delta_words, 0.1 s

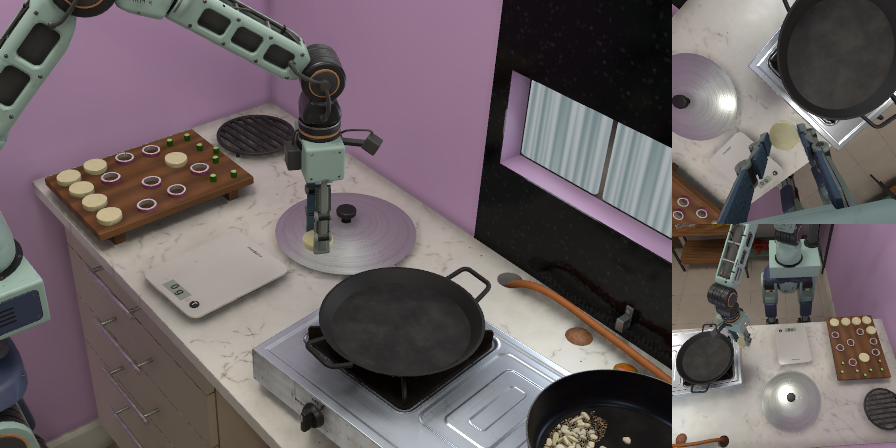R -15 889 1252, -1 100 1, 22 1 -98, 47. Base. Camera 1101, 1 57 82, 100 -2 0

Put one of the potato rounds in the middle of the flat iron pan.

R right 39 near 35 cw 5 close 1 B500500500
